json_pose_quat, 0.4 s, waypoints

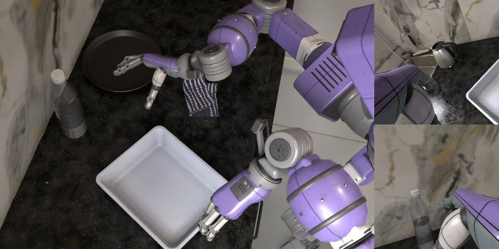R 491 -478 213, 75 -2 -67, 21 -94 26, 96, tips 15 -12 123, 21 106 124, 4 106 125, -13 107 122. L 495 -59 274, 0 0 -100, -100 0 0, 96, tips 15 12 123, 21 -106 124, 4 -106 125, -13 -107 122. Camera 793 238 1259, -29 -45 -85, -85 52 2
{"right": {"position": [0.491, -0.478, 0.213], "rotation": [0.079, 0.900, 0.151, 0.401], "gripper": 0.096, "thumb": [0.015, -0.012, 0.123], "index": [0.021, 0.106, 0.124], "middle": [0.004, 0.106, 0.125], "ring": [-0.013, 0.107, 0.122]}, "left": {"position": [0.495, -0.059, 0.274], "rotation": [0.000, 0.708, -0.706, 0.000], "gripper": 0.096, "thumb": [0.015, 0.012, 0.123], "index": [0.021, -0.106, 0.124], "middle": [0.004, -0.106, 0.125], "ring": [-0.013, -0.107, 0.122]}}

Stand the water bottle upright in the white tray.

{"right": {"position": [0.543, -0.521, 0.186], "rotation": [0.105, 0.853, -0.084, 0.504]}}
